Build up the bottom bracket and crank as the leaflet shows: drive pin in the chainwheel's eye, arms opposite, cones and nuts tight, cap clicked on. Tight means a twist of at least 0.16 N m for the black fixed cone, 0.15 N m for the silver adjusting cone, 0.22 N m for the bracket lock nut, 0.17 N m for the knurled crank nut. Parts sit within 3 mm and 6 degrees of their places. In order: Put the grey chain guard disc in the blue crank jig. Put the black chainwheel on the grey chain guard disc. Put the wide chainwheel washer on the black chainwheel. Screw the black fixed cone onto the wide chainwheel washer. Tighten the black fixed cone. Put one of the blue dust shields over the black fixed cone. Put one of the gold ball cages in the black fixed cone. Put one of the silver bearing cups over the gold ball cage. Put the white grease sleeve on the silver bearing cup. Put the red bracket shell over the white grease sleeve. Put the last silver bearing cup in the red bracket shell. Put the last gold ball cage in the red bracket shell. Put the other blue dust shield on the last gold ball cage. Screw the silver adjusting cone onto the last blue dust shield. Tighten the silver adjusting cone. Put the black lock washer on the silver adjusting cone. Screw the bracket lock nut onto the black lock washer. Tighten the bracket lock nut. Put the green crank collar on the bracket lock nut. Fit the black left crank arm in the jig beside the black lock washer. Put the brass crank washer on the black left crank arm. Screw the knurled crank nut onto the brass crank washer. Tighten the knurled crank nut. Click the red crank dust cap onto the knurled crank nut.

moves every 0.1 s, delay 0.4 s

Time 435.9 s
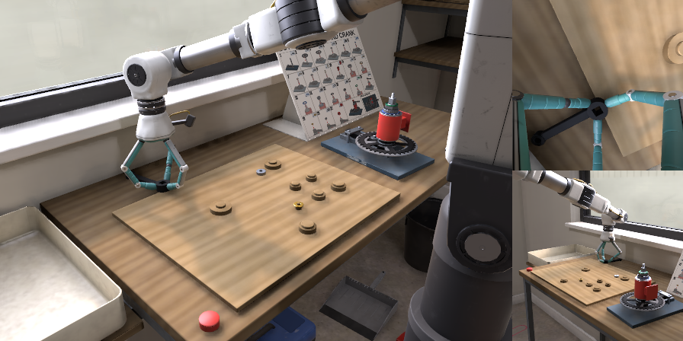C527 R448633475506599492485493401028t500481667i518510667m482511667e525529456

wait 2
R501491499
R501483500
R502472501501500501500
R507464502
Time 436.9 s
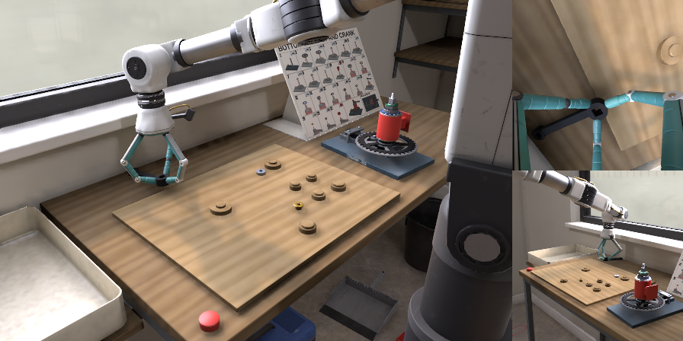C527 R448628475506600492485493401027t500482666i517510666m481510668e526528459

R562469519500490500500
R561472518500483500500t500513493m522489487
R555476517500478500500
R551479515500476500500
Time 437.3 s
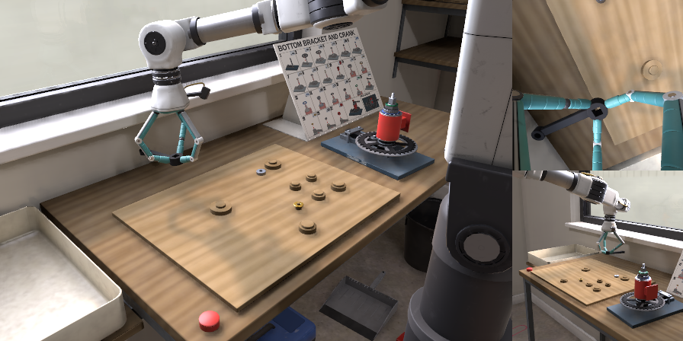C527 R457618479505600493485494401027t500482666i517510666m481510668e540523472

R546481514500475500500
R543483513500474500500
R540484512501474500500
R539485511501474501500
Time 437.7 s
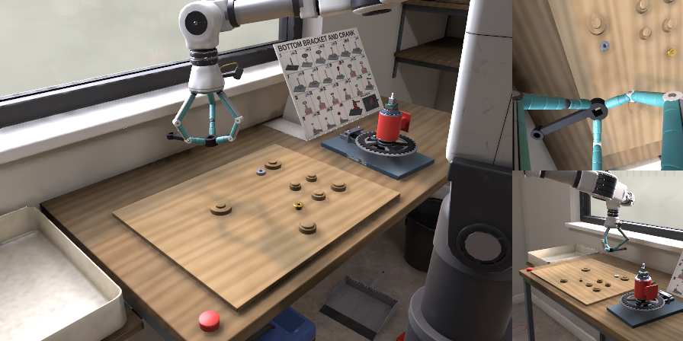C527 R479608486505600495504495400027t500482665i517511666m481510668e560518483

R537485511500475501500e537485507
R537486511500475501500
R535486510500475501500
R534487510500475501500
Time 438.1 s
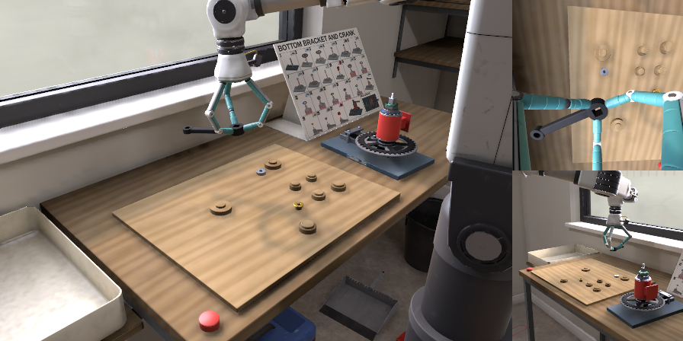C527 R493603491506600497533495406027t500482665i517511666m481510668e575514487

R534487510500475501500
R533487510500475500500t500513494i483490491m523490486
R533487509500475500500
R532487509500475501500
